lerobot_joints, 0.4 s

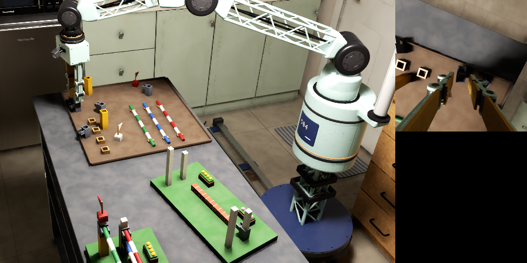R joints 19 67 39 0 73 -32, 1054 -344 83, 0 0 -100, 23 -97 0, 38. Torso joints 155. Base. Camera 1380 1344 1122, -38 -72 -58, -91 41 9
{"j1.pos": 18.6, "j2.pos": 67.3, "j3.pos": 39.3, "j4.pos": 0.2, "j5.pos": 73.4, "j6.pos": -32.0, "grip.pos": 22, "t1.pos": 155.1, "forward.pos": 0.0, "left.pos": 0.0, "turn_left.pos": 0.0}

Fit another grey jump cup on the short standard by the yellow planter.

{"j1.pos": 18.6, "j2.pos": 68.4, "j3.pos": 40.7, "j4.pos": 0.2, "j5.pos": 70.9, "j6.pos": -31.9, "grip.pos": 22, "t1.pos": 155.0, "forward.pos": -0.1, "left.pos": 0.0, "turn_left.pos": 0.0}
